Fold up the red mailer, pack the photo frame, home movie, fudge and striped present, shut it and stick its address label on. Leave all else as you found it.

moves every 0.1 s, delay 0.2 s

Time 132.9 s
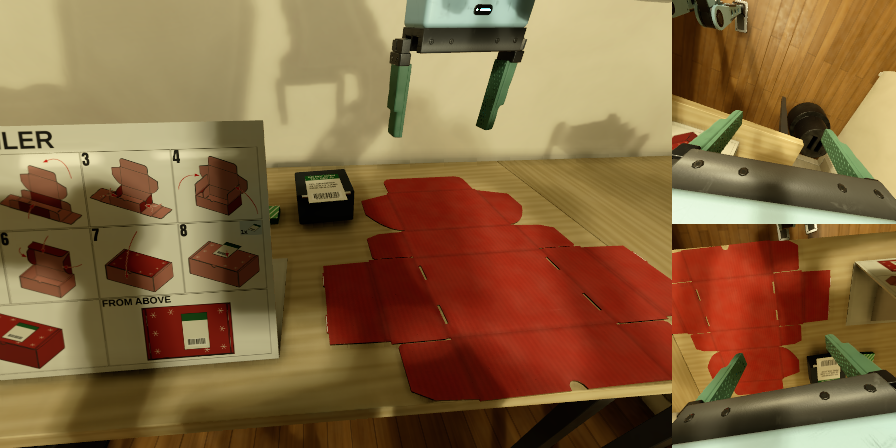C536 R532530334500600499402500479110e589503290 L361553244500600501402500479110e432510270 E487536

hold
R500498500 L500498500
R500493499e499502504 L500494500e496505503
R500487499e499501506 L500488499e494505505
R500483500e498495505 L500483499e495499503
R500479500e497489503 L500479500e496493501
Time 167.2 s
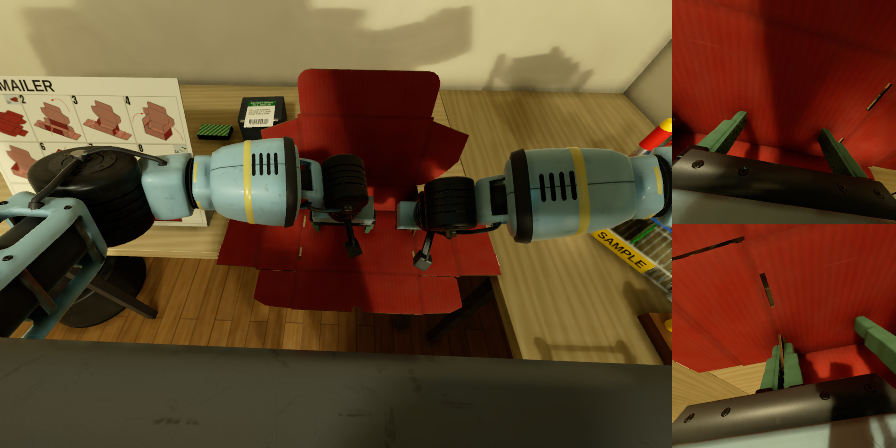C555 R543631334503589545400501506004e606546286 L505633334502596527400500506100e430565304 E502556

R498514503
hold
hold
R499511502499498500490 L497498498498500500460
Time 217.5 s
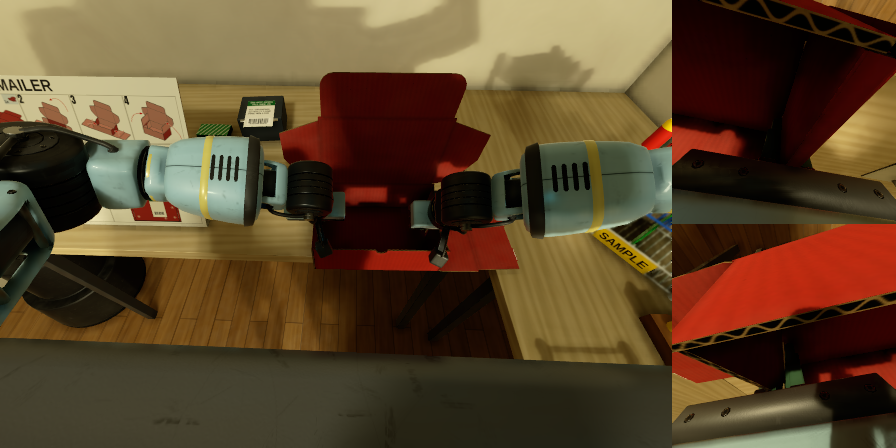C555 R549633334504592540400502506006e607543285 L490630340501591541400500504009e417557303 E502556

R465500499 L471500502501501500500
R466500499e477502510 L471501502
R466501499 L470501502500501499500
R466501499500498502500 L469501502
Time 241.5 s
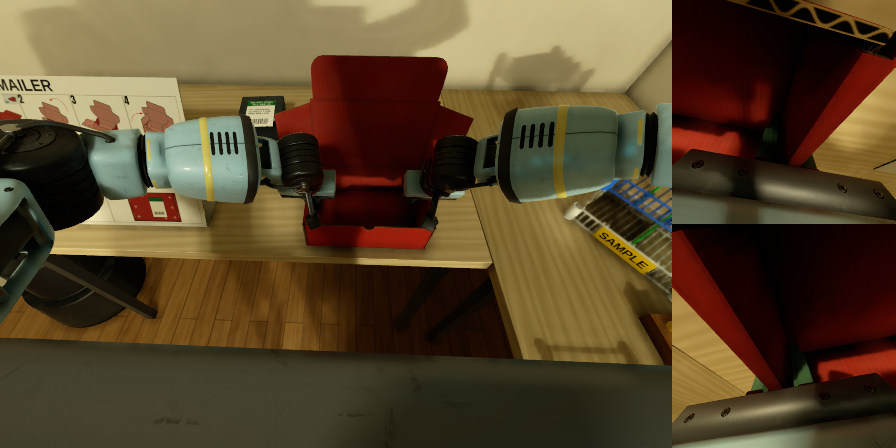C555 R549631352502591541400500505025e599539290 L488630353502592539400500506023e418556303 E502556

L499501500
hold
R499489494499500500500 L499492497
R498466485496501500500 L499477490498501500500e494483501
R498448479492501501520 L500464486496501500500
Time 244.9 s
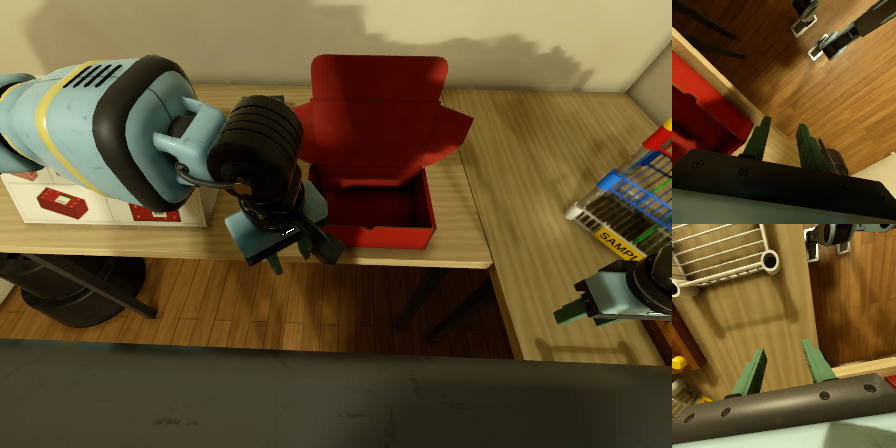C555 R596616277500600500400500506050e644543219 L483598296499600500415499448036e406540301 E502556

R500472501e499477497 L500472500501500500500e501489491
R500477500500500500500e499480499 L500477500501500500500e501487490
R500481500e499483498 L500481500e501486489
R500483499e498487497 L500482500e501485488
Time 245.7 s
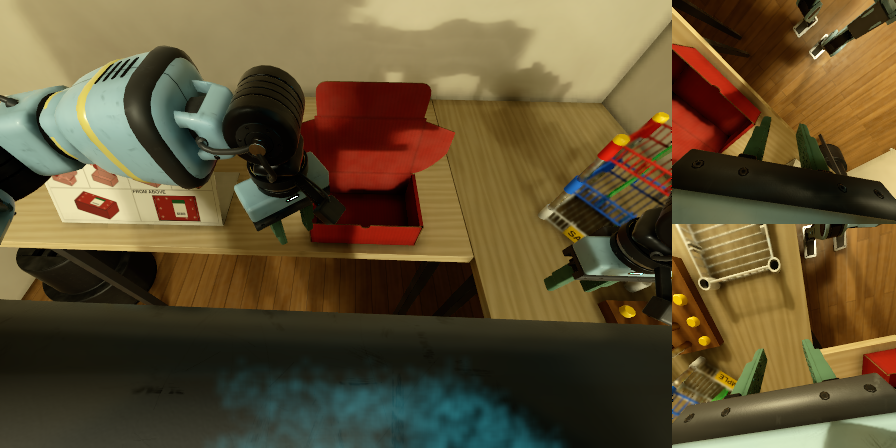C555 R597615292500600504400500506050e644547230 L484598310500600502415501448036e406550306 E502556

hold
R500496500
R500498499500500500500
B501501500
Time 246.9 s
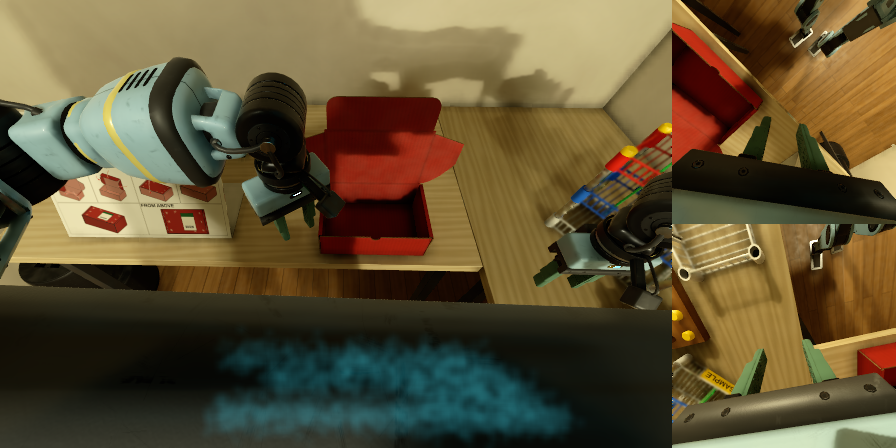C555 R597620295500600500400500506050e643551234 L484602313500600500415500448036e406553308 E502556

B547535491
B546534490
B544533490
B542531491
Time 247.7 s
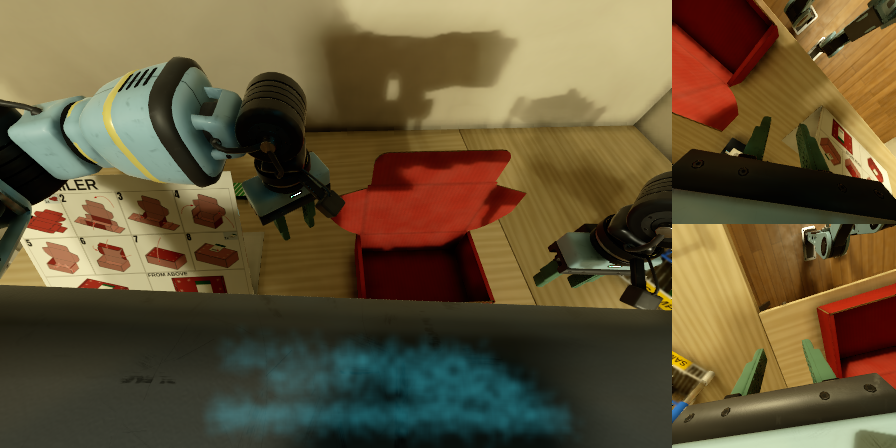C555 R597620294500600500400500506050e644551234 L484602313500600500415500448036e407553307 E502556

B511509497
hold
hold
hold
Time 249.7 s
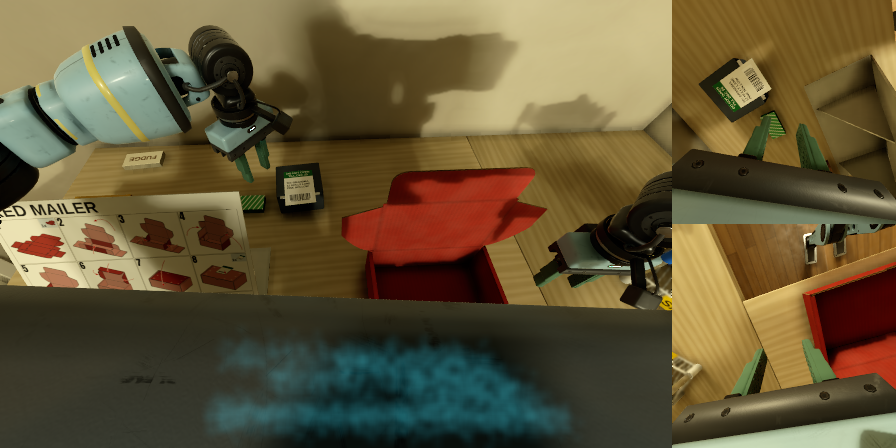C555 R597620295500600500400500506050e643551234 L458605351500600500443500418036e397553303 E502556

L440504511500479500500
L439505506500484501500
L439506500500490501500
L440506497500493500500
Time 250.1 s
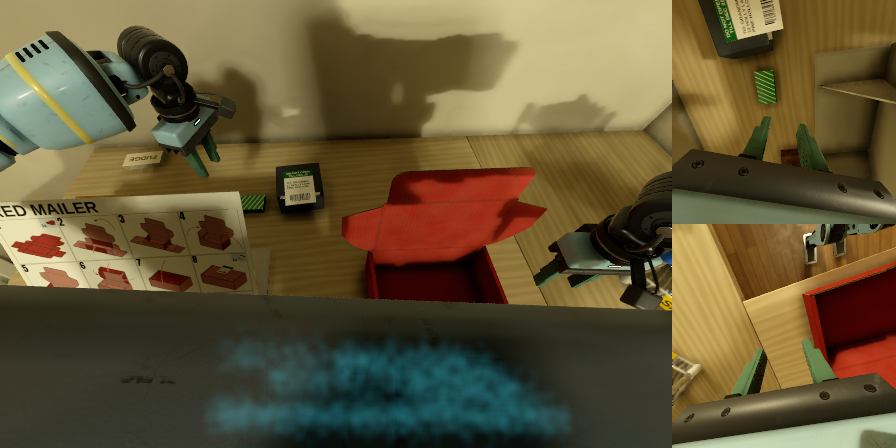C555 R597620295500600500400500506050e643551234 L432606357501600500473500404036e384553295 E502556

L440506497500494500500
L439506497500494500500
L439507496500493500500
L439506496500493501500e488496485
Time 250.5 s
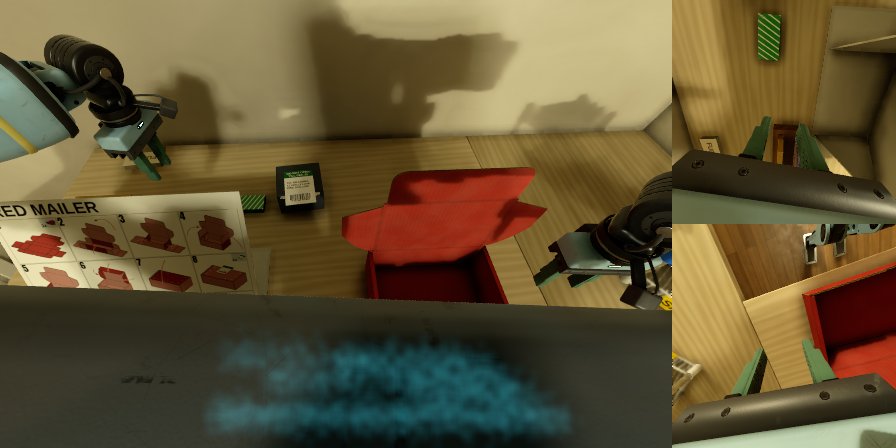C555 R597620295500600500400500506050e644551234 L405609357500600500486500401036e374553286 E502556

L439506497500494501500e492496489
L439505497500494500500e495498493
L444506497500494500500
L466504498500496501500
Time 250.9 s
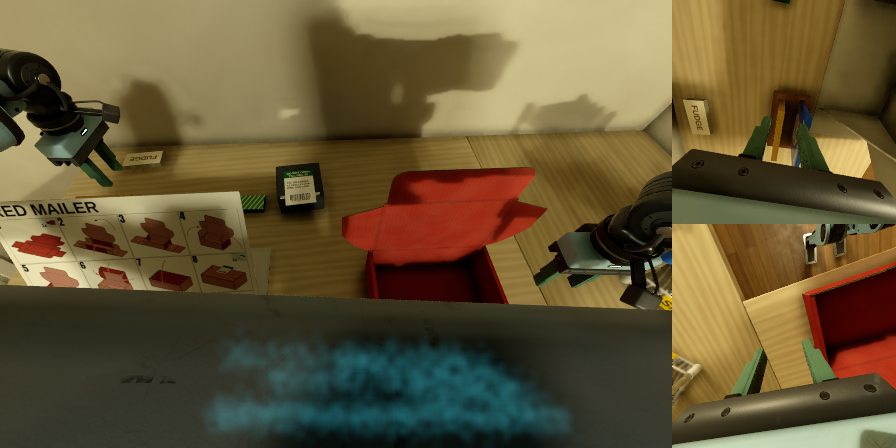C555 R597620295500600500400500506050e644551234 L378612356500600500496500400036e369552280 E502556

L489501500
hold
hold
hold
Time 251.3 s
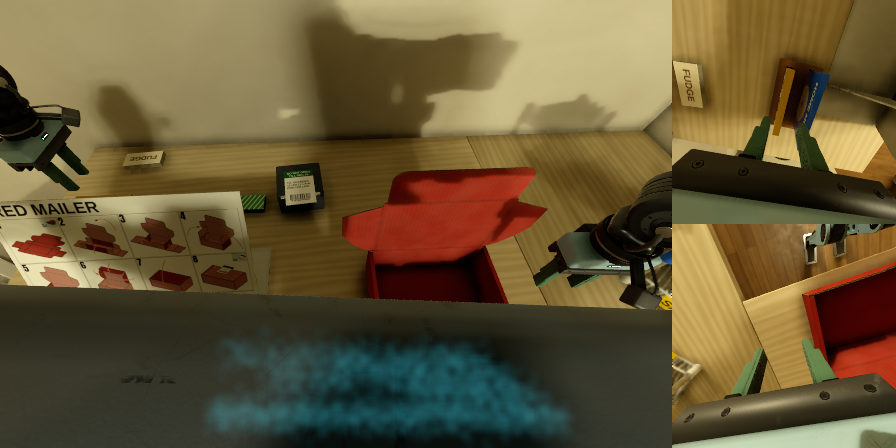C555 R597620295500600500400500506050e644551234 L362614356500600500502500400036e368552279 E502556

hold
hold
Le499493500
Le499488501
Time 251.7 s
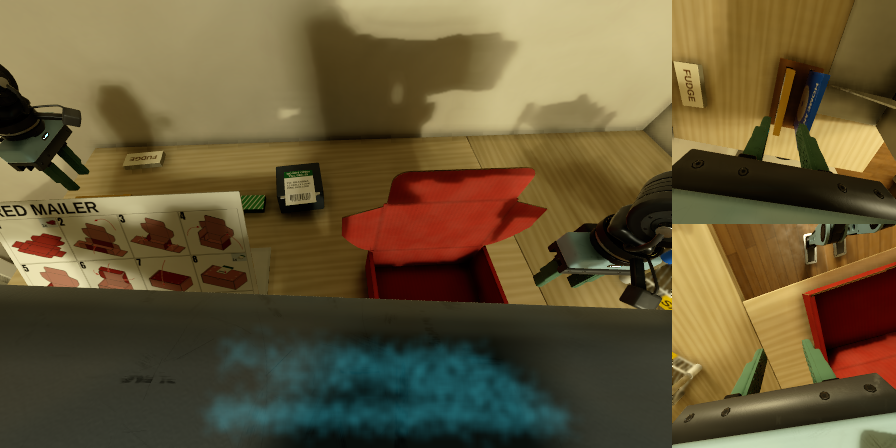C555 R597620295500600500400500506050e644551234 L362614356500600500502500400036e368552279 E502556

Le500488501
Le500488501
Le501489501
Le501490502
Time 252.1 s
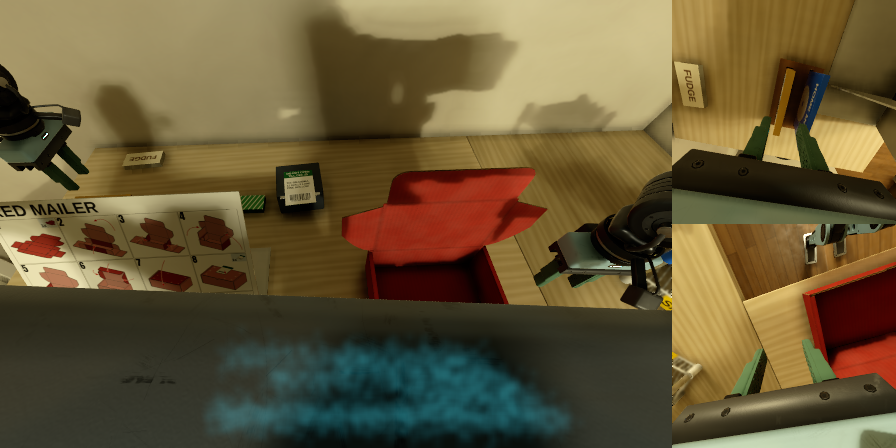C555 R597620295500600500400500506050e643551234 L363613356500600500502500400036e368548279 E502556

Le501488502
L501501500e502489503
Le503488502
Le503488502
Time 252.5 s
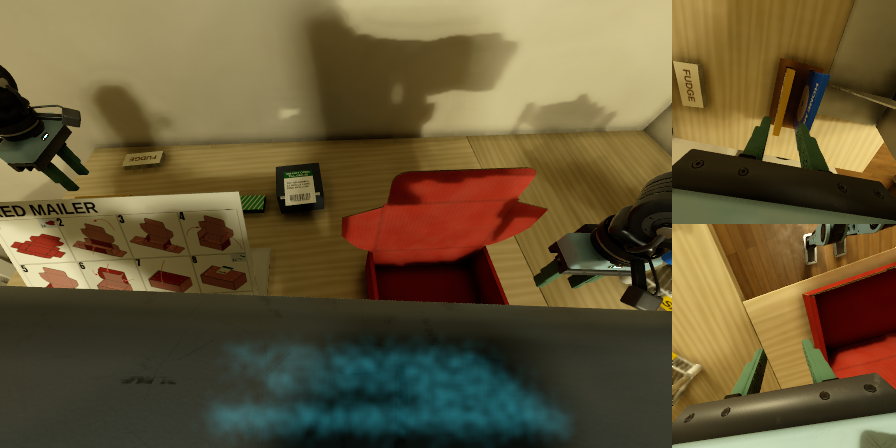C555 R597620294500600500400500506050e643551234 L362614355499600500503500400036e368543280 E502556

Le503489503
Le504488503
Le504488503
Le505488503
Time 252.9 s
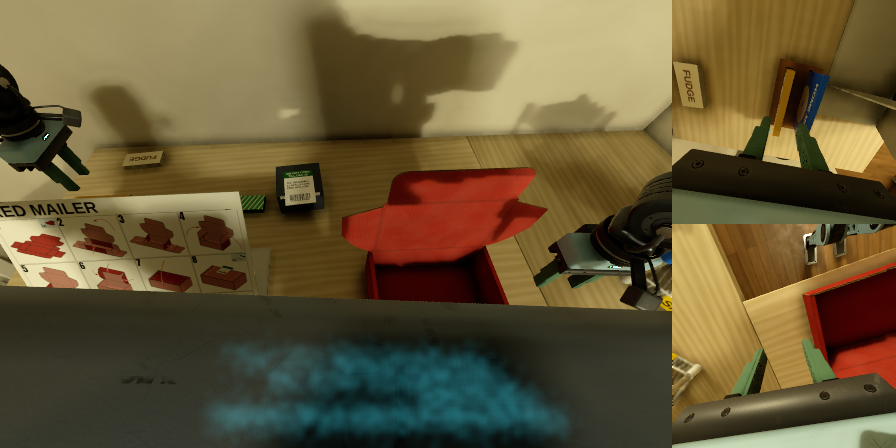C555 R597620294500600500400500506050e643551234 L363614356499600500503500400036e370538281 E502556

hold
hold
L500501499500500499500
hold
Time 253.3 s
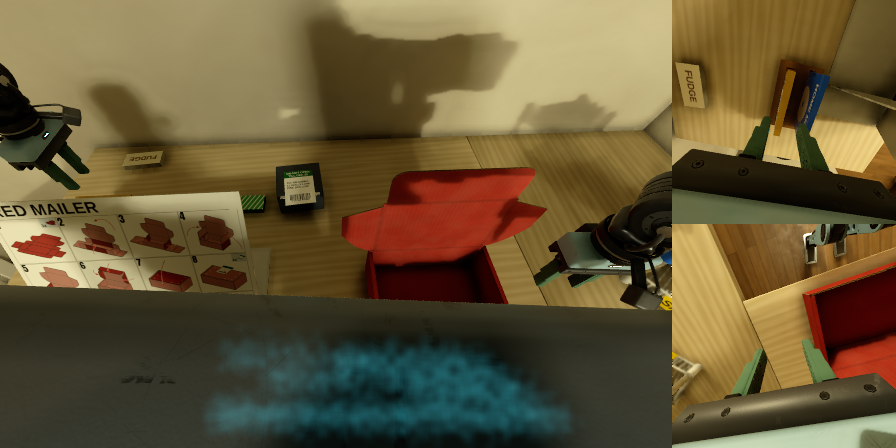C555 R597620295500600500400500506050e643551234 L363613356499600500503500400036e371534283 E502556

L500500500500500500500
hold
L501510500
L503524501e501515503
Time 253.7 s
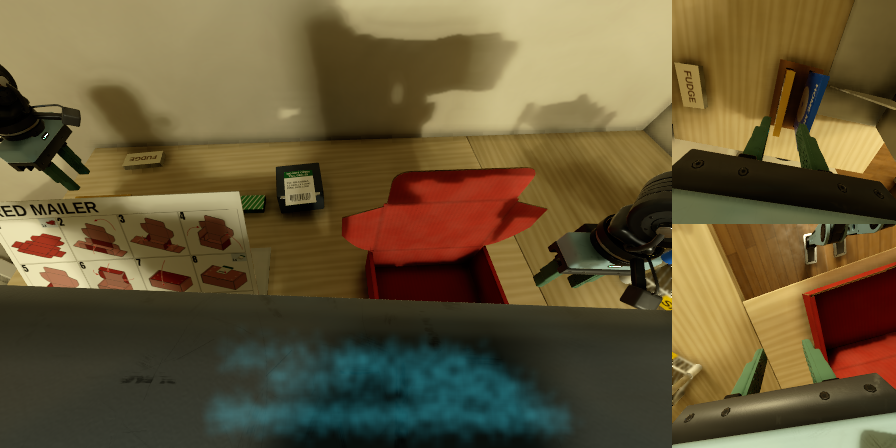C555 R597620295500600500400500506050e643551234 L363613356500600500502500400036e371534283 E502556

L504533501e501523504
L503534501e502525503
L502531501e503522503
L501529500
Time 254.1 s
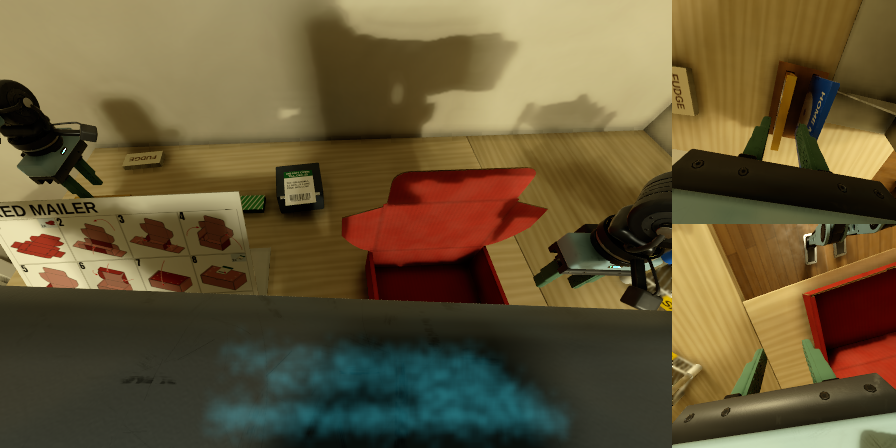C555 R597620294500600500400500506050e643551234 L364624356500600500503500400036e372540284 E502556

L501521500
hold
L500501500
hold
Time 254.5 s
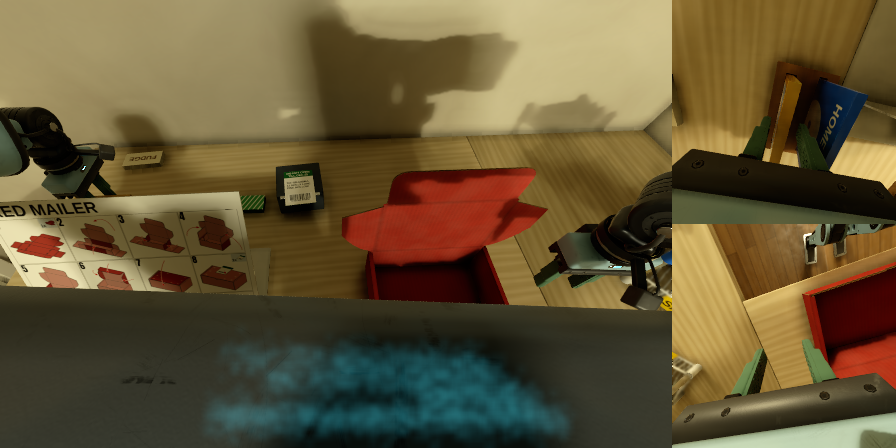C555 R597620294500600500400500506050e644551234 L365635356500600500503500400036e374548286 E502556

hold
hold
L500499500500500500497
hold
L500500500500500500497
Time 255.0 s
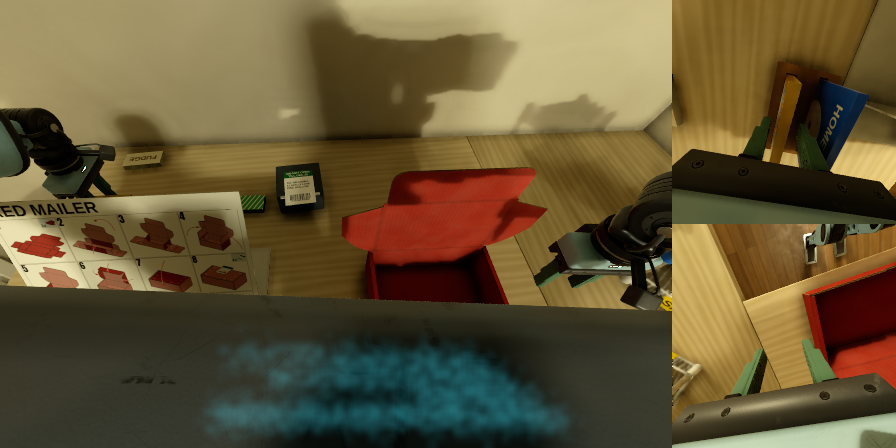C555 R597620294500600500400500506050e643551234 L365635356500600500503500400036e374548286 E502556

hold
L500500500500500500497
hold
L500500500500500500497
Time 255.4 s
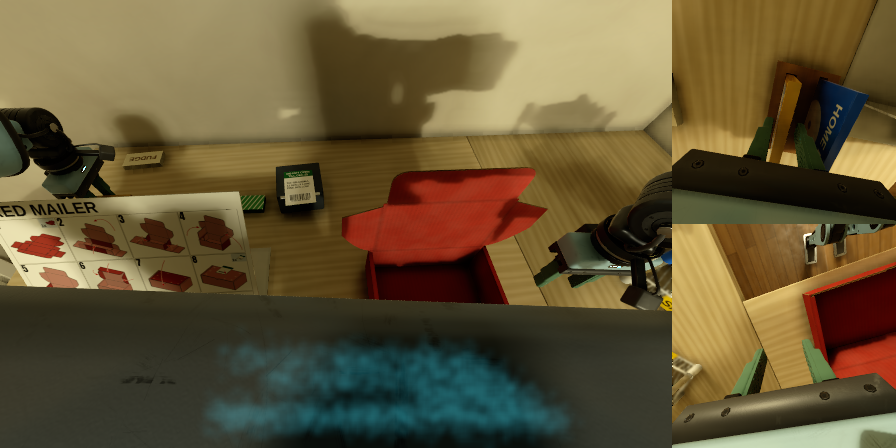C555 R597620294500600500400500506050e643551234 L364635356500600500503500400030e373548286 E502556

hold
L500500500500500500497
hold
L500500500500500500497
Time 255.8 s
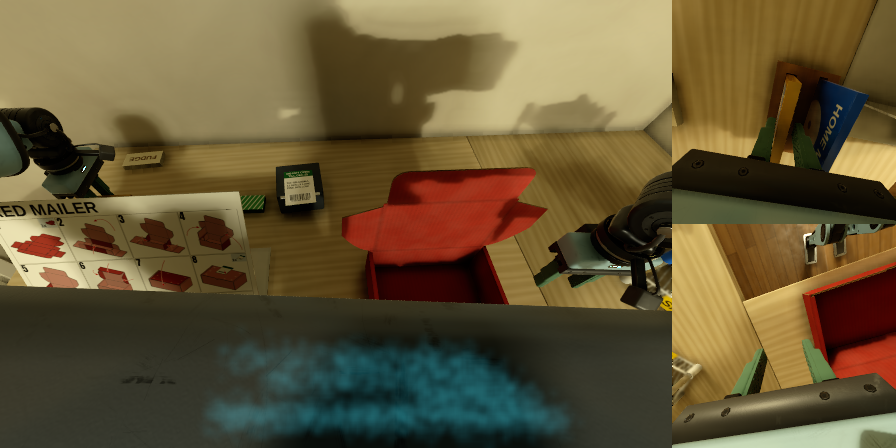C555 R597620294500600500400500506050e643551234 L364635356500600500503500400024e373548286 E502556

hold
L500500500500500500497
hold
L500500500500500500497
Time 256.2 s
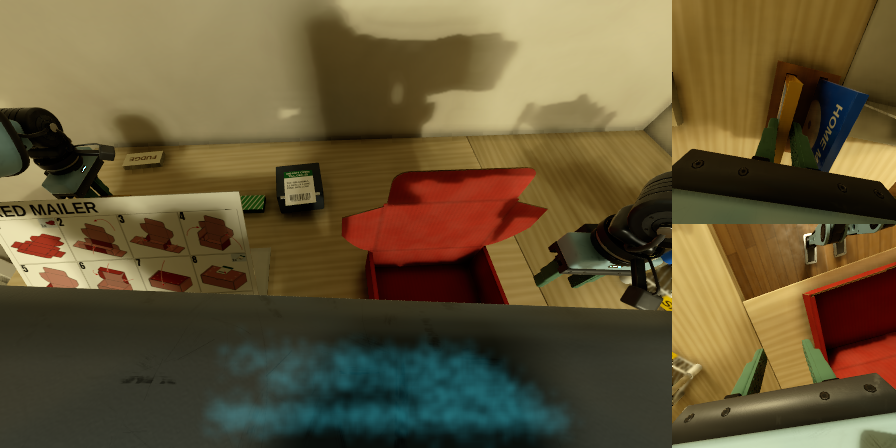C555 R597620294500600500400500506050e643551234 L364635356500600500503500400018e373548286 E502556

hold
L500500500500500500497
hold
L500497500
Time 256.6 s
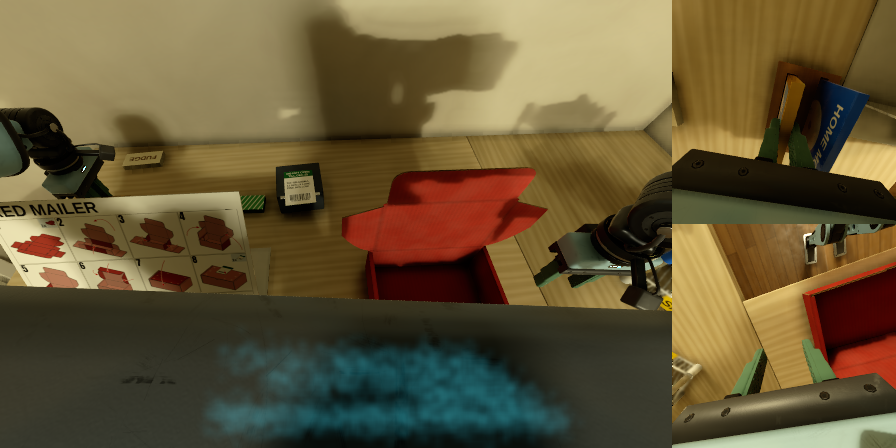C555 R597620294500600500400500506050e643551234 L364635356500600500503500400014e373548286 E502556

L500487500
L501476500
L502468500
L505463500
L511458501
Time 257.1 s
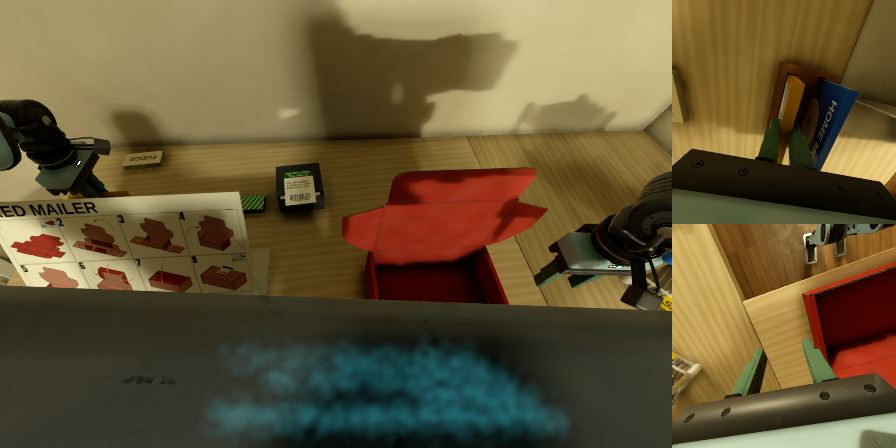C555 R597620294500600500400500506050e644551234 L365629356500600500503500400014e372545284 E502556

L515459501
L510475500
L504493500
hold
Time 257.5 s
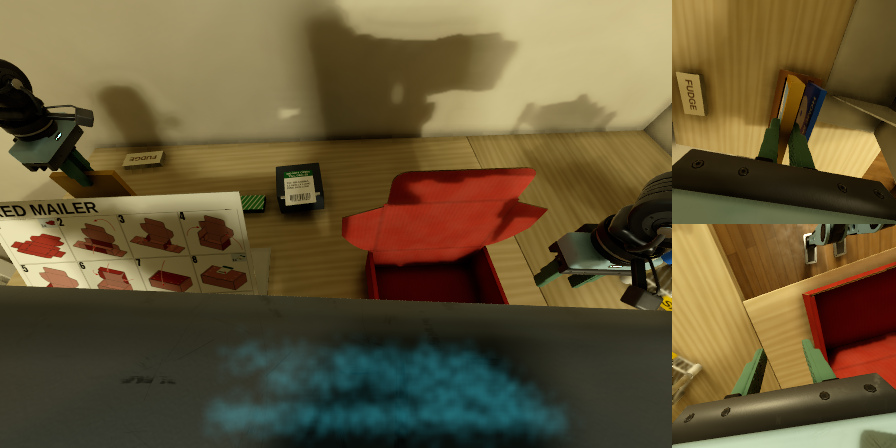C555 R597620294500600500400500506050e644551234 L368614356500600500502500400014e370537281 E502556

hold
L527498502500503500500e503494502
L555496503500507500500e507490507
L566494504500508500500e510490511
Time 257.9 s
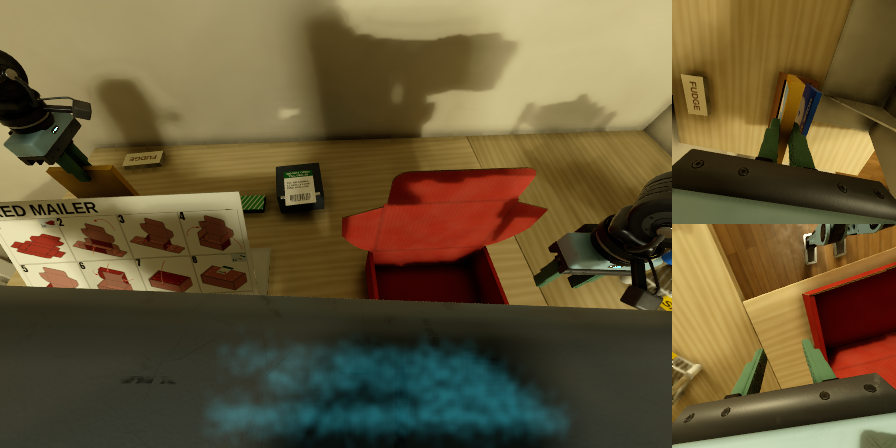C555 R597620294500600500400500506050e644551234 L370610356500600500502500400014e370537281 E502556

L564495503500508500500e513492514
L564497503500508500500e516492516
L564495503500508499500e520492519
L564497502500508499500e523494522
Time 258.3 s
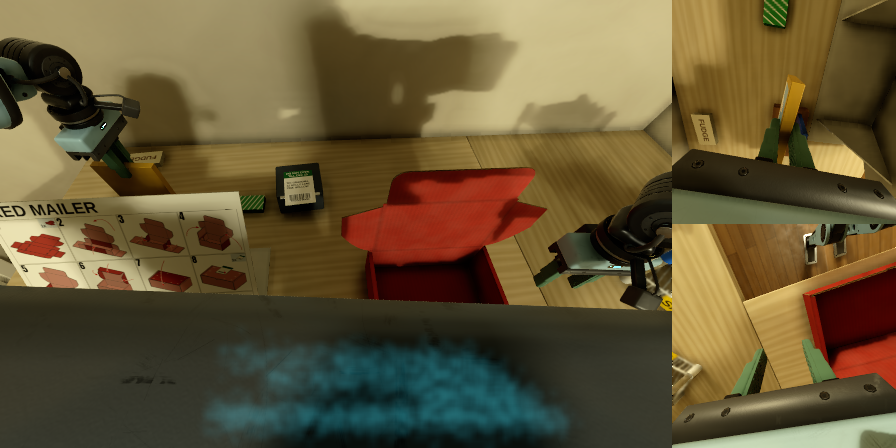C555 R597620294500600500400500506050e643551234 L395609357499600500491500400014e373533285 E502556

L564494503500508500500
L563495498500512500500
L563495493500517500500
L562496489500521500500e528494518
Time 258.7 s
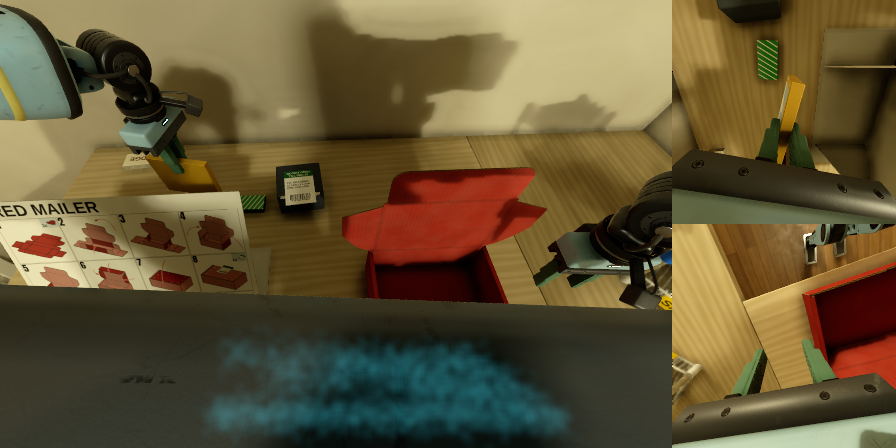C555 R597620295500600500400500506050e643551234 L423607357500600500479500402014e384530294 E502556

L562496487500523500500e530493517
L562495487500524499500e532495517
L561495486500524499500
L556496481500524500500
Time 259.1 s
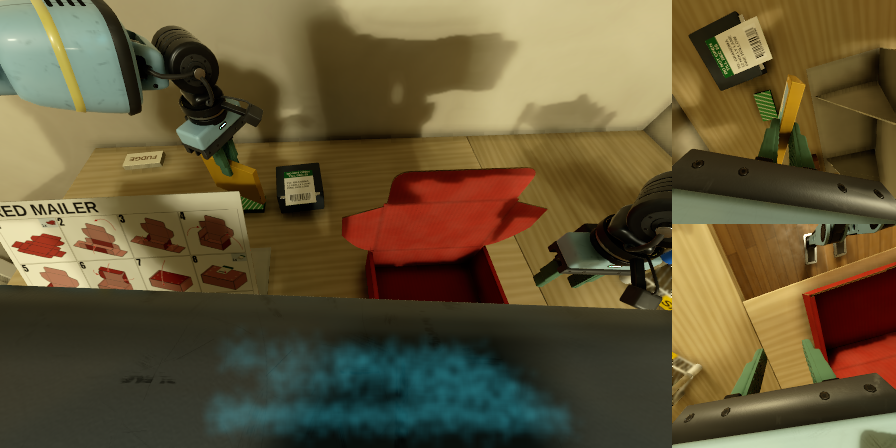C555 R597620295500600500400500506050e643551234 L451605352499600500451500413014e396527302 E502556

L549496475500525500500
L536498463500528500500
L525500454500529500500e505493500
L520500451500529500500e504492499
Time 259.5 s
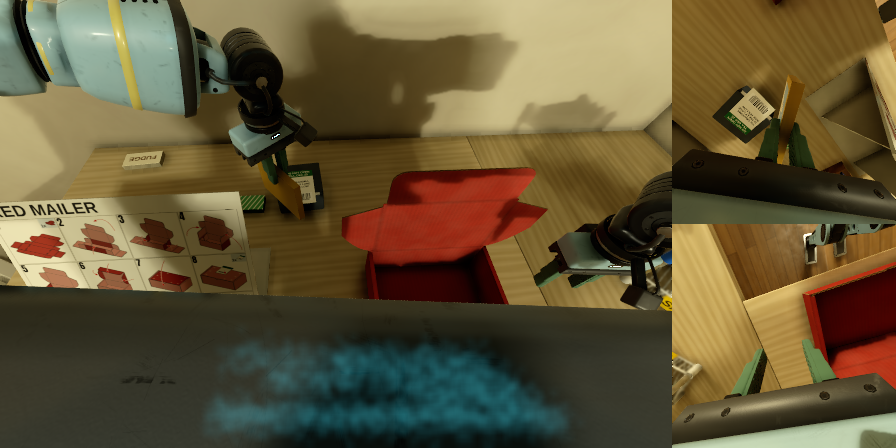C555 R597620294500600500400500506050e643551234 L475603343500600500422500437014e410526307 E502556

L521500450500528500500e508494501
L525501449499522500500e515496504
L529504447499515500500e524497506
L532504447500511500500e532497506
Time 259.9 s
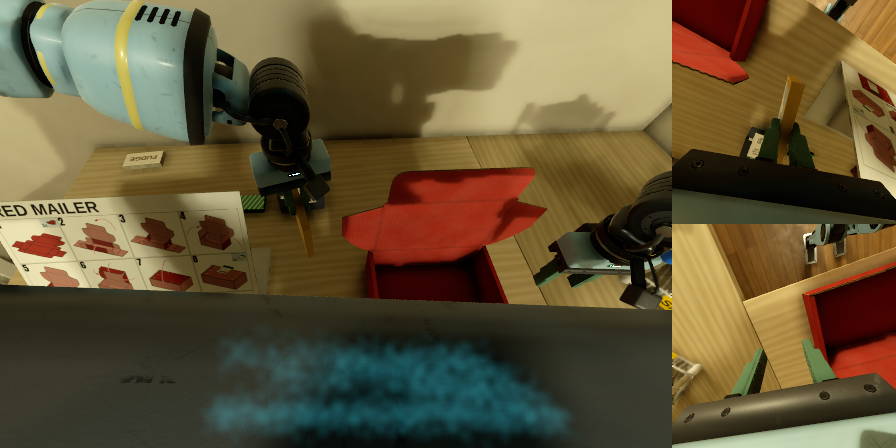C555 R597620295500600500400500506050e644551234 L485603322500600501403500477014e413523308 E502556

L536504451500509499500e540499506
L547506469499505498500e548505507
L558506488499502497500e554510505
L564505497500501497500
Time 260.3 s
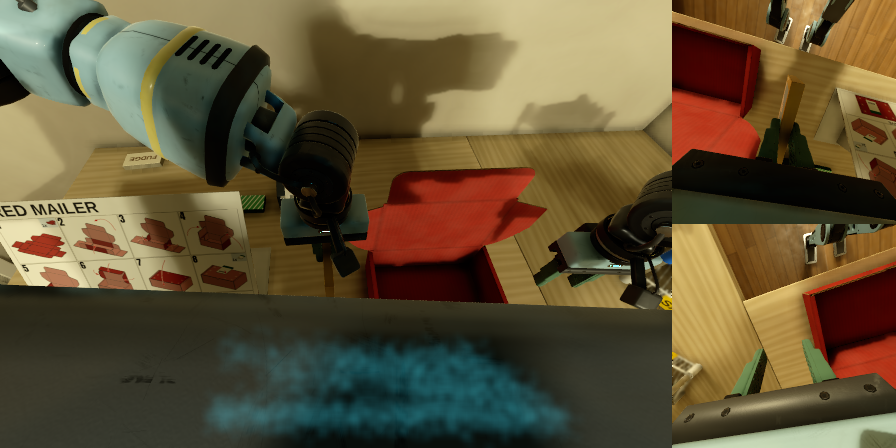C555 R597620295500600500400500506050e644551234 L498605299500600501400500496014e427522310 E502556

L560504498500500497500
L537503499500500498500
hold
L500499502
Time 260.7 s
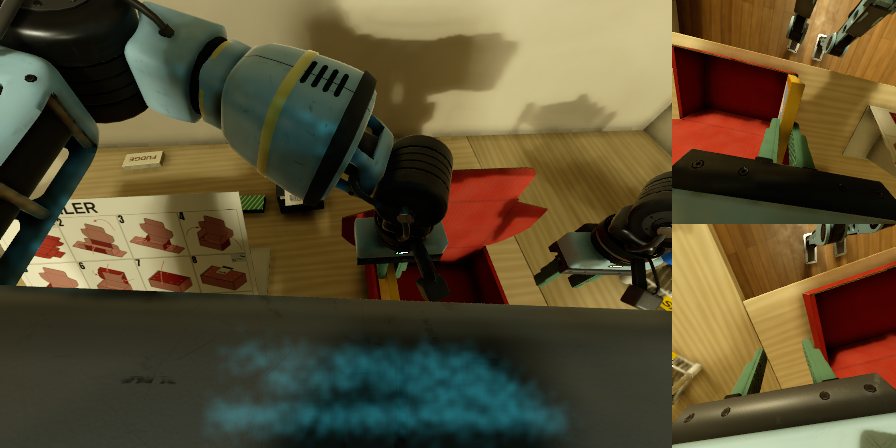C555 R597620294500600500400500506050e643551234 L524608294504600500400504498014e450527310 E502556

hold
L500500501500500499500
hold
L514503504500500495500
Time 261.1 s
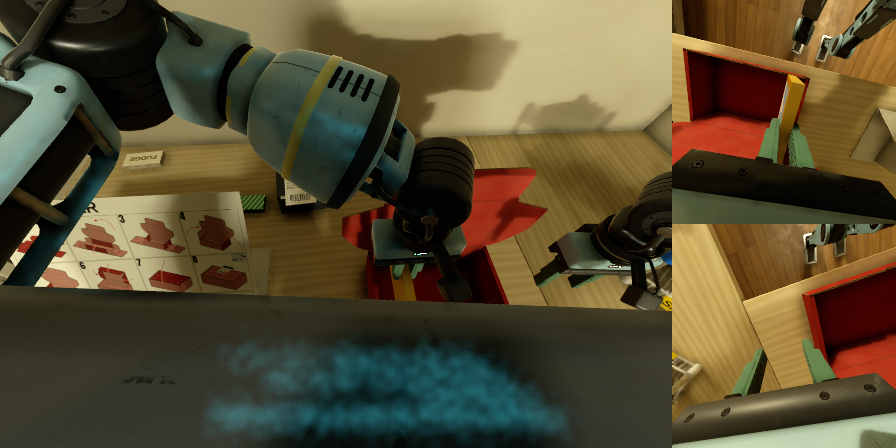C555 R597620294500600500400500506050e644551234 L527608294505600500400505498014e453528310 E502556

L539510510501500488500
L554516513501500483500
L555518513501500481500
L546523511501500479500e508530499
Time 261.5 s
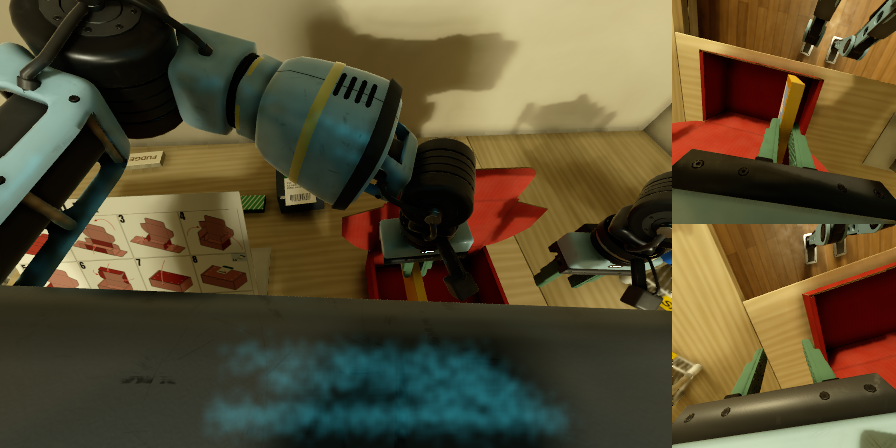C555 R597620294500600500400500506050e644551234 L535610296514599500401514498014e455532310 E502556

L531531506501500477500
L521536502502500476500
L517537500501501476500
L513531499501501480500
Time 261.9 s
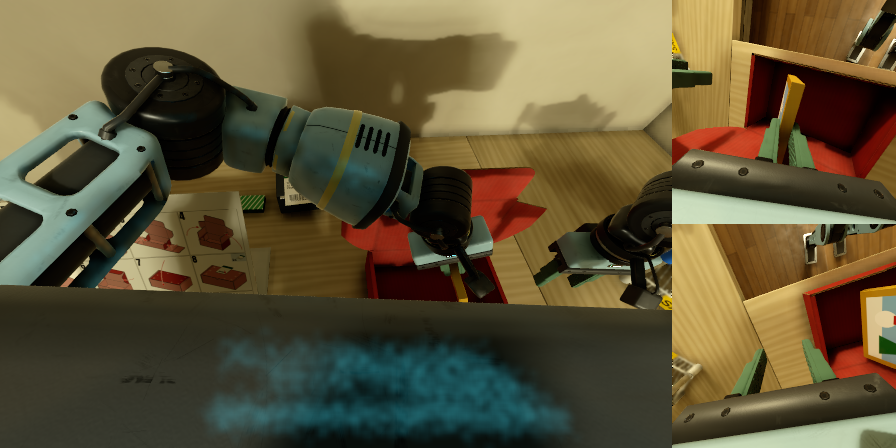C555 R597620295500600500400500506050e643551234 L555621300543590501410543498014e459546310 E502556

L506525499501500486500
L502520499500500490500
L500518500500500491500
L500514500500500493536
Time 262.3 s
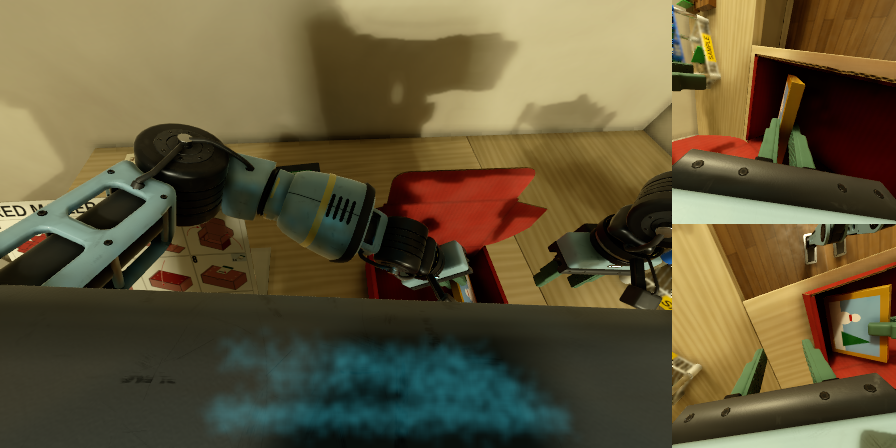C555 R597620295500600500400500506050e643551234 L561635300568574502426568499014e453565309 E502556

hold
hold
hold
hold
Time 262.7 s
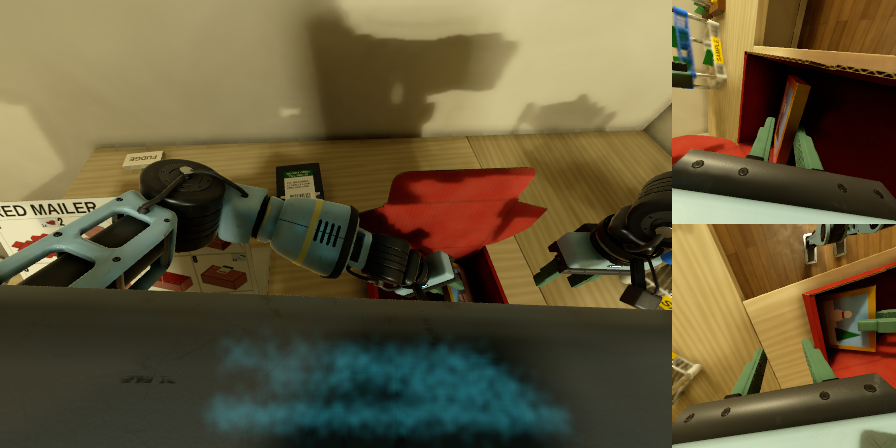C555 R597620295500600500400500506050e644551234 L561640300574567501433574499034e449574306 E502556

hold
L500500500500500500540
L500500500500500500540
L500500500500500500540
